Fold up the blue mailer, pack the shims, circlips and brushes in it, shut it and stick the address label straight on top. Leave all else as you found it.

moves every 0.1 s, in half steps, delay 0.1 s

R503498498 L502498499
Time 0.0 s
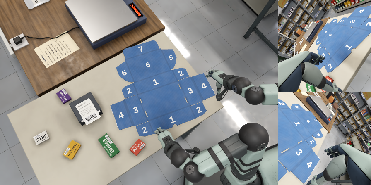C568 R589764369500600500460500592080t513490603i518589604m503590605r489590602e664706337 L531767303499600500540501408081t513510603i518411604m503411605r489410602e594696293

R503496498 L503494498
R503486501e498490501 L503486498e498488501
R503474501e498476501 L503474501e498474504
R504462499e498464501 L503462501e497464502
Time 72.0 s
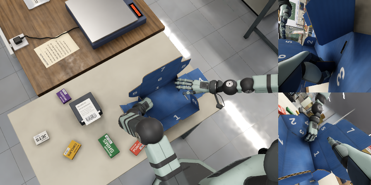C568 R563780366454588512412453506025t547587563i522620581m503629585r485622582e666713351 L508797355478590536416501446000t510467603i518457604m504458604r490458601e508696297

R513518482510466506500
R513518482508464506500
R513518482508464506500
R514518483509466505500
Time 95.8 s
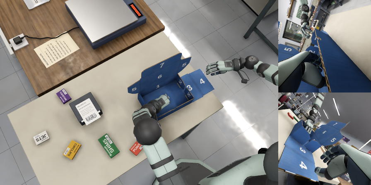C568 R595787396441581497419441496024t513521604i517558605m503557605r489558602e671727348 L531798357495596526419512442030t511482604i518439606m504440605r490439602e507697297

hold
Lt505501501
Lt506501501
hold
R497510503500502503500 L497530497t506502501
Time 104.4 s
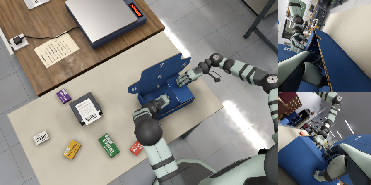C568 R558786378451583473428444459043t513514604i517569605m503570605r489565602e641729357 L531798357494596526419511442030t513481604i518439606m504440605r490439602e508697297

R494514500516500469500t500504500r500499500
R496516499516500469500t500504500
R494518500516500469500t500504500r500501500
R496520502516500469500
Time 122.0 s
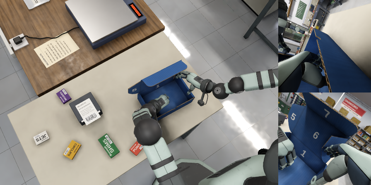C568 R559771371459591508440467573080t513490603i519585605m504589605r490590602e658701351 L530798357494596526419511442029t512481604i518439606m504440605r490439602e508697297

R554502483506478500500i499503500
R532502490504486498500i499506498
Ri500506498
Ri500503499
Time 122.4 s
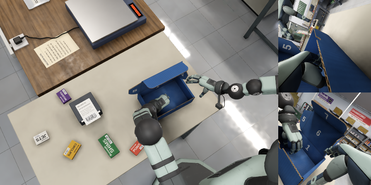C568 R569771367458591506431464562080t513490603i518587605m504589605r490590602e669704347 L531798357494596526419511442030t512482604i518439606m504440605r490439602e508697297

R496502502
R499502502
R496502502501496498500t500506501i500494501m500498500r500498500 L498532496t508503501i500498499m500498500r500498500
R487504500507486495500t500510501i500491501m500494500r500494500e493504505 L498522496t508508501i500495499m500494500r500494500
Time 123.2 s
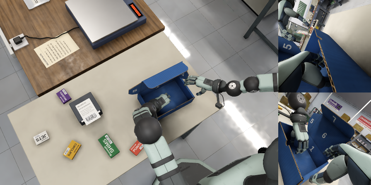C568 R564773367463593505417465544060t513504605i518575605m504579605r490579602e664703349 L531797358495597525419511443050t517492605i518429605m504429605r489428603e508695296

R473502485513468490500t500511500i500489500m500489500r500490500 L500422494503498497500t497514499i500489500m500489500r500489500
R475504489515468489500t500506500i500495500m500489500r500489500 L498416496t493505500i500491500m500489500r500490499
R475506492515468489500t500503500i500495500m500495500r500493500 L493424496500496497500t494501500i500493499m500490500r500492499
R472504492513468490500t500503500m500495500r500495500 L481444492500494494500t496500500i500495499r500494500
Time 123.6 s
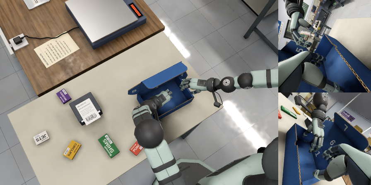C568 R559774365469595507407468519037t513515605i518564605m504565605r490566602e656699352 L530781357496597526420513441081t515510603i518415605m504415605r489415602e509682290

R474504491513470490500t500499500i500499500m499500500r500496500 L465462483499492492500
R472504489515470489500t500510498i500494499m500496499 L442478472500486487500
R472504489515468489500t500501500i500499500m500498500 L425486465503482481500
R472506489513468490500t500506499i500496499m500498500 L413490457501478477500
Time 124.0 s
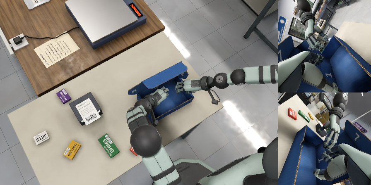C568 R553775364474596511403475493028t513520604i518559605m503562605r490561602e647696353 L521774353502597526427519435081t513511603i518411604m504410605r489410602e500680282

R474508491512468489500t500498501i500502501 L407490455501476477500
R475516492513468488500i500502500 L409492456501478477500
R477526493513472490500 L416494463501478480500
R483544499510480495500 L420496479503476484500
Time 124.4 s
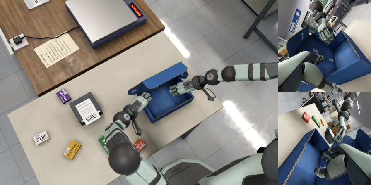C568 R547778362480597515407485468029t513519605i518560605m503561605r490561602e636695353 L501772344514595528443531424081t513511603i518411604m504410605r489410602e486683269

R489558504505490497500e466542513 L426496500505476488500
R495568506501496498500 L424500522508474491500
R498570509 L425502533510472495500
R499564507 L436502532508474497500
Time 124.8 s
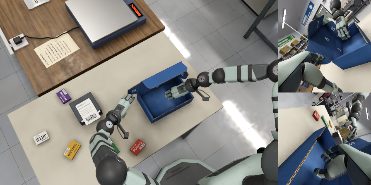C568 R544791363481597516409488460030t513518605i518561605m503561605r490561602e630704356 L484771345517592535462539416081t513511603i518411604m504410605r489410602e480690264

R500550503 L454500524507480498500
R503526500 L477500512
hold
hold
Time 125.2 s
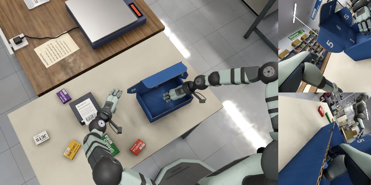C568 R544798364480597516409488460030t511518605i518561605m503561605r490561602e628708357 L475772350513590540472543414081t513511603i518411604m504410605r489410602e478694264

hold
Rt502499500
hold
Rt502499500 L504498501
R503510500
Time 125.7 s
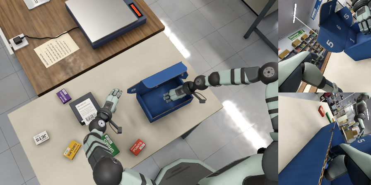C568 R544798364481597517409489460030t512518604i518561605m503561605r490561602e628708357 L476772350513590540472543414081t513511603i518411604m504410605r489410602e478694265

L503500503
L502500501
Rt503499501
hold
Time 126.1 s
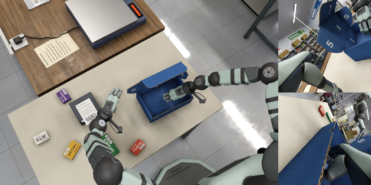C568 R544798364481597517409489460030t512518604i518561605m503561605r490561602e628708357 L476772350513590540472543414081t513511603i518411604m504410605r489410602e478694265

R503514500
R503518500
R506522500
R506526500
hold
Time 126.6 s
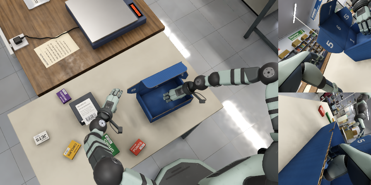C568 R544798364480597517409489460030t512518604i518561605m503561605r490561602e627709357 L476772350513590541472543414081t513511603i518411604m504410605r489410602e478694265

hold
hold
R504526501t504499501 L514502515
R504528501 L529502525500502500500
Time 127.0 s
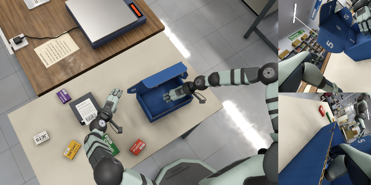C568 R544798364481597517409489460030t512518604i518561605m503561605r490561602e627709357 L477772351513590541472543414081t513511603i518411604m504410605r489410602e479694266

L534502516498500499500
L533502499497496497500
L538498474497490495500
L546498455495482490500
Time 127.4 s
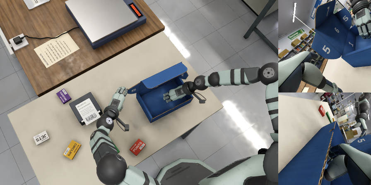C568 R544798364481597517409489460030t512518604i518561605m503561605r490561602e627708357 L485772350514591540475542413081t513511603i518411604m504410605r489410602e481690267

Rt504500501 L555498455493476486500
L561498468493472484500
L568496485493468484500i501499500
L574496500493468484500i501498499
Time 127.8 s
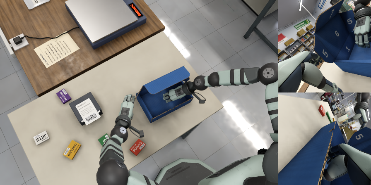C568 R544798364481597518409489460031t512517604i518561605m503561605r490561602e627708357 L497772343516591539500539408081t513511603i517412604m504410605r489410602e483683263

Rt505501501 L572496517495468485500e534478534
R504526501t505500502 L569498533493466486500i502497499e548478552
L560500546493466486500i503495499e566476564
R506528500 L551500557495466488500i503495498e578480569
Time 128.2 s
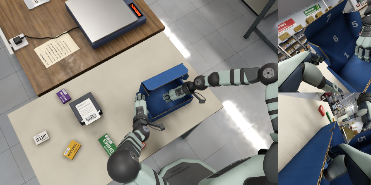C568 R543798364481597518409489460031t513517605i518561605m503561605r490561602e627708357 L511771348516591539528534410081t513511603i516412604m504410605r489410602e493678273

Rt504501501 L536500565495468490500i503496499
L524498568497472492500i503497499
L509498547500482494500
Rt505500500 L500500518
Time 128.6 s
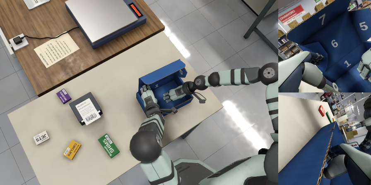C568 R544798364481597517409489460029t513519605i518561605m503561605r490561602e627708356 L517771360513591540547530417081t513511603i519410604m504410605r489410602e506677284

L495502478500510503500
R503528500t504499500 L493502447502524507500
L486502427503532508500i500499500
R503526497t504498500 L478502424505534510500i499500500
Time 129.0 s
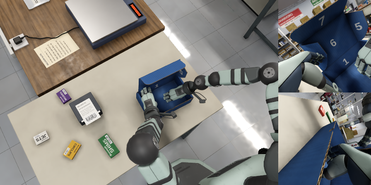C568 R544798364481597517409489460029t513519605i518561605m503561605r490561602e627708357 L516771350515591539533533411081t513510603i520409604m504410605r489410602e498677277

L479502432503528508500
L486502446502520507500i499501501
R506526500 L495502469502512504500i499500500
hold
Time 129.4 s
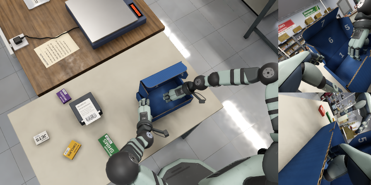C568 R544798364481597518409489460031t513517604i518561605m503561605r490561602e627709357 L512771338517591539517536408081t513510603i518411604m504410605r489410602e488679266

hold
R506528500
R504528498 L499500502
Rt504499502
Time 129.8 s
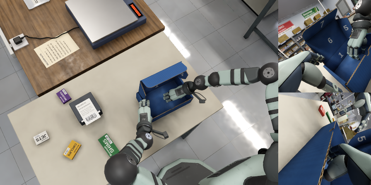C568 R544798364481597518409489460030t513518604i518561605m503561605r490561602e627709357 L513771338517591539517536408081t513510603i518410604m504410605r489410602e488679266

R504526498t504495502i500503500m500503500r500503500 L496502499500502500500
R504518498t504494502i500504500m500504500r500504500 L486508488497510503500
R504508498t504493501 L473514477495520506500
R505492497 L463516466492528509500
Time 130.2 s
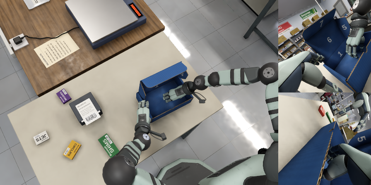C568 R544798364481597517409489460034t513517605i518564605m503564605r490564602e627708356 L509773335517592536509535407081t513510603i518410604m504410605r489410602e485680263

R505474494t504492501 L460516461492530512500
R505444488500502503500t501496500 L460514458492532512500
R506422484t497501499 L457516455492532512500
R507424485499504502500t497503499 L451518458494532510500
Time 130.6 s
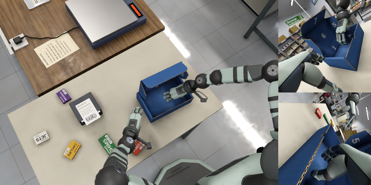C568 R544788362481597517409489461041t515511605i518565605m503565605r490565602e630700355 L500777326517595526483528406081t513510603i518410604m504410605r489410602e482681255

R508440488t497503499 L447520460492532512500
R518460492497510500500e529480493 L445520463491532511500
R532472493496516502500 L445518466491532511500
R551478496493524502500 L446520465492532512500
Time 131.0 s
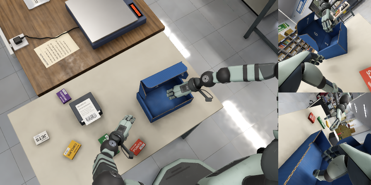C568 R548778360481597516406487468038t513514604i518565605m503565605r490565602e638694353 L487781318514598516459520411081t513510603i518410604m504410605r489410602e480683254

R565480501490530502500 L449518464492532512500
R567482507490534502500 L449520464492532512500
R567486517492534503500 L451520468492532512500
R563488525492532503500 L454520468491530511500
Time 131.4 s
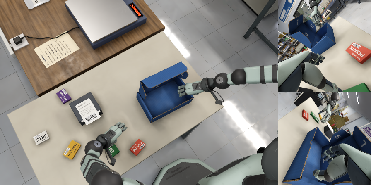C568 R562774362483598514402484493038t513514604i518565605m503565605r490565602e653692350 L475786310508599508437511423081t513510603i518410604m504410605r489410602e478687256

R562490532490532502500 L455520469491530511500
R560490538490534502500 L461520472494528510500
R557490541490534502500 L467518474494526510500
R552492544490534502500e541514485 L482510484
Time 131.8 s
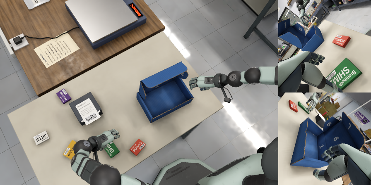C568 R575772370484598511403482519038t513514604i518565605m503565605r490565602e666693345 L466790304501600501421501438081t513510603i518410604m504410605r489410602e477692259

R546492547490532502500 L495502493499504502500
R538492545492530503500
R526492541493526502500
R515496523
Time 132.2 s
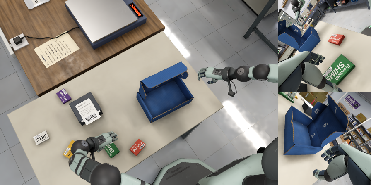C568 R583770380484598508411482542038t513514604i518565605m503565605r490565602e671695343 L465790303501600500420500440081t513510603i518410604m504410605r489410602e477693260

R505498507500504500500
R501500498
hold
R500500497500500500500
hold
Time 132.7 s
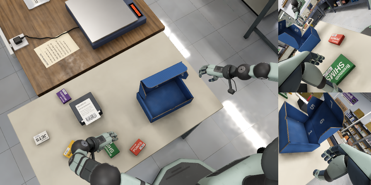C568 R583770382484598508412483543038t512514604i518565605m503565605r490565602e671695343 L465790303501600500420500440081t513510603i518410604m504410605r489410602e477692260

R501498498 L501498498
hold
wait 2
L505518497t500497501i500503501m500504500r500503500
L508536497502498501500t500494501i500507501m500507500r500507500
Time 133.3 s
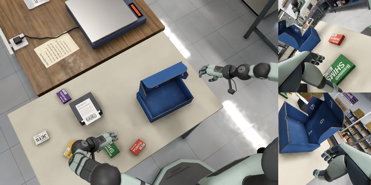C568 R583770381484598508412483543038t512514604i518565605m503565605r490565602e671695343 L465791303500600500420500440081t513510603i518411604m504410605r489410602e476693260

L506542500t500491501i500510501m500505500r500510500
L503538500t500496500i500506500m500505500r500504500
L503522497t500497500i500501500m499500500r500503500
L503506497t500490501i500505501m500504500
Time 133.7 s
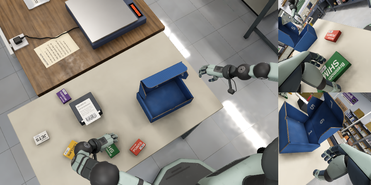C568 R583770382484598508412483543038t512514604i518565605m503565605r490565602e671695343 L466799304500600501421501439071t513503604i518420605m504418605r489419603e475698262

Lt500478501i500511501m500507500
Lt501474500i500513500m500509500
Lt501479499r500506500
L501502498i500506499m500505500r500509500
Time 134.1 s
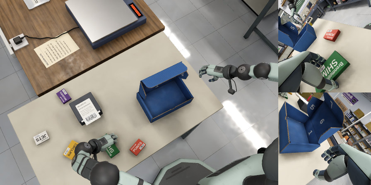C568 R583770381484598508412482543038t512514604i518565605m503565605r490565602e671695343 L466799303499600500421500439051t512491606i518430606m503425605r490420603e475698262

L503498500t501493499i500505499r500510500
Lt501493499i499507499m500504500r500508500
Lt501491498i499509499m500504499r500501500
L503496497t500489499m500504500r500500499
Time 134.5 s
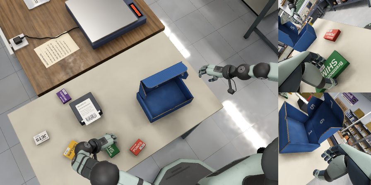C568 R583770382484598508412483543038t512514604i518565605m503565605r490565602e671695343 L466799304500600500421500439048t513490605i517430605m503429605r489430603e475698262

Lt500488499i500508500
hold
Lr500501500
L501496498
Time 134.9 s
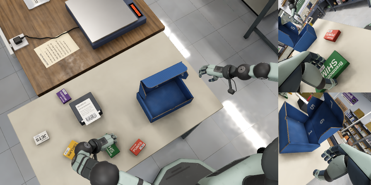C568 R583770381484598508412483543038t512514604i518565605m503565605r490565602e671695343 L466799303500600501421500439047t513490605i518430606m503430605r489429602e475698262

L501482498
L504466501500498500500
L512464510500492500500
L523470519500486500500
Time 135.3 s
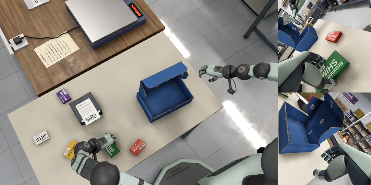C568 R583770381485598508412483543038t512514604i518565605m503565605r490565602e671695343 L466794304500600501422501438047t513490605i518430606m503430605r489429602e477693261

L539472531498478499500
L553470540497470500500
L564468539499466502500
L572466535500464500500
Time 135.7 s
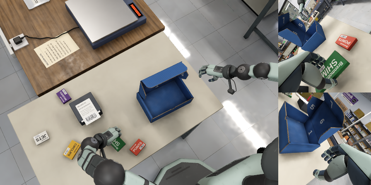C568 R583770382485598508412483543038t512514604i518565605m503565605r490565602e671695343 L476788312500600500435500424047t513490605i518430606m503430605r489429602e483684263

L576464531500464500500e534454500
L578464529500466500500e539454504
L577468527500466500500
L576472528500464500500t499489498m500503499
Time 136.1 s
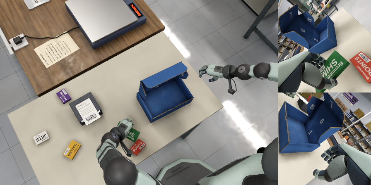C568 R583770381484598508412483543038t512514604i518565605m503565605r490565602e671695343 L492781319500600500458500409047t513490605i518430606m503430605r489429602e492673264

L573474531500464500500
L571476534500466500500
L568480537500466500500
L564484542500464500500
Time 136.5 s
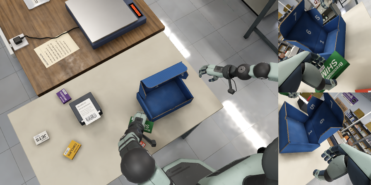C568 R583770382484598508412483543038t512514604i518565605m503565605r490565602e671695343 L508776326500600500483500401047t511490604i518431606m503430605r489429602e506666271

L559488548500464500500
L552492553501464498500
L543496558501462498500
L535500561498464499500t501489499
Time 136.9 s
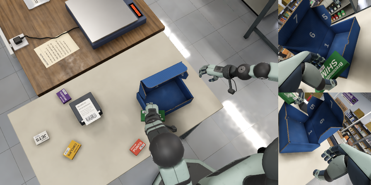C568 R583770382484598508412483543038t512514604i518565605m503565605r490565602e671695343 L520774338500600500510500401047t511490604i518431606m503430605r489429602e525665280

L528504566498464499500e556526542
L518506568500464500500e526534541
L508510562502468501500e497540540
L498514551501472498500e492542538
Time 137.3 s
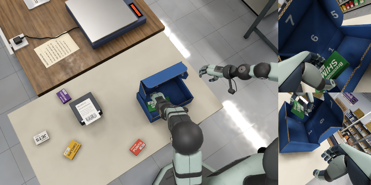C568 R583770382484598508412482544038t512514604i518565605m503565605r490565602e671695343 L526775353500600500536500407047t512490604i518431606m503430605r489429602e532671289

L494524535501480498500e487542534
L497536516502490501500e481544531
L499554504
L498568499500500500500e481558534
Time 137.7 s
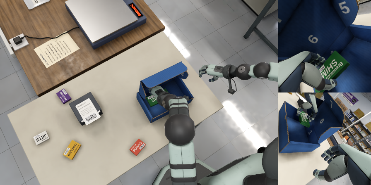C568 R583770382484598508412483543038t512514604i518565605m503565605r490565602e671695343 L525782360500600500548500412047t512490604i518431606m503430605r489429602e529680296

L500566497e474560530
L498556496
L498542496
L500526497
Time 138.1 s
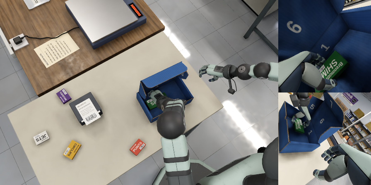C568 R583770382484598508412483543038t512514604i518565605m503565605r490565602e671695343 L525796360500600500548500412047t512490604i518431606m503430605r489429602e525690301

L501512496t502488499
L500502497
hold
hold
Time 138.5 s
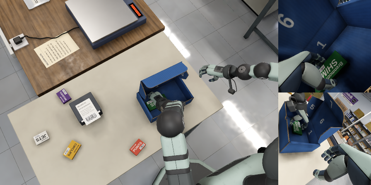C568 R583770382484598508412482543038t512514604i518565605m503565605r490565602e671695343 L525798360500600501547500412047t513490604i518431606m503430605r489429602e526692302

Lt500491500i500505500m500502500
Lt500497500i500502500m500501500
L498500496t500501500i500499500m500499500r500499500
hold
Li500499500m500499500r500498500
